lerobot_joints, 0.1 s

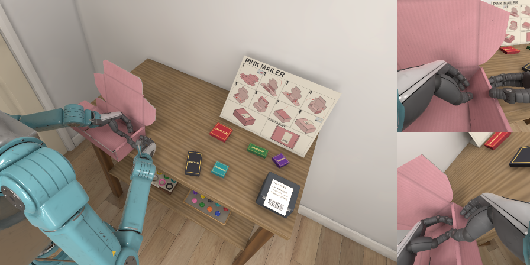R joints -6 29 -15 116 45 -34 83, 431 -127 64, 27 94 -21, 80 -34 -50, 46, tips 22 15 124, 21 76 125, 4 77 125. L joints 27 11 -55 104 -1 -62 83, 452 -68 47, 8 -60 -80, -99 -14 0, 16, tips 15 -31 124, 21 -62 125, 4 -63 126. Torso joints 321. Base. Camera -14 -574 841, 60 24 -76, 46 -88 8
{"right_j1.pos": -6.4, "right_j2.pos": 29.0, "right_j3.pos": -15.0, "right_j4.pos": 115.7, "right_j5.pos": 45.3, "right_j6.pos": -34.3, "right_j7.pos": 83.0, "right_grip.pos": 48, "right_thumb_x.pos": 22.0, "right_thumb_y.pos": 15.0, "right_thumb_z.pos": 124.5, "right_index_x.pos": 21.0, "right_index_y.pos": 76.1, "right_index_z.pos": 125.2, "right_middle_x.pos": 4.1, "right_middle_y.pos": 76.8, "right_middle_z.pos": 125.1, "left_j1.pos": 26.9, "left_j2.pos": 11.0, "left_j3.pos": -55.2, "left_j4.pos": 103.9, "left_j5.pos": -1.2, "left_j6.pos": -61.7, "left_j7.pos": 83.5, "left_grip.pos": 17, "left_thumb_x.pos": 15.0, "left_thumb_y.pos": -30.8, "left_thumb_z.pos": 124.4, "left_index_x.pos": 21.4, "left_index_y.pos": -61.6, "left_index_z.pos": 124.9, "left_middle_x.pos": 4.3, "left_middle_y.pos": -62.6, "left_middle_z.pos": 125.6, "t1.pos": 321.0, "forward.pos": 0.0, "left.pos": 0.0, "turn_left.pos": 0.0}

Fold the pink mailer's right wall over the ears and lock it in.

{"right_j1.pos": -6.8, "right_j2.pos": 28.7, "right_j3.pos": -15.1, "right_j4.pos": 115.4, "right_j5.pos": 44.8, "right_j6.pos": -33.9, "right_j7.pos": 82.6, "right_grip.pos": 49, "right_thumb_x.pos": 12.0, "right_thumb_y.pos": 15.0, "right_thumb_z.pos": 124.4, "right_index_x.pos": 21.0, "right_index_y.pos": 77.3, "right_index_z.pos": 125.2, "right_middle_x.pos": 4.1, "right_middle_y.pos": 76.9, "right_middle_z.pos": 125.0, "left_j1.pos": 26.4, "left_j2.pos": 8.6, "left_j3.pos": -55.9, "left_j4.pos": 99.9, "left_j5.pos": -3.5, "left_j6.pos": -59.5, "left_j7.pos": 84.1, "left_grip.pos": 18, "left_thumb_x.pos": 14.1, "left_thumb_y.pos": -30.4, "left_thumb_z.pos": 124.5, "left_index_x.pos": 21.5, "left_index_y.pos": -61.8, "left_index_z.pos": 124.9, "left_middle_x.pos": 4.2, "left_middle_y.pos": -63.0, "left_middle_z.pos": 125.9, "t1.pos": 320.6, "forward.pos": -0.1, "left.pos": -0.2, "turn_left.pos": 0.0}
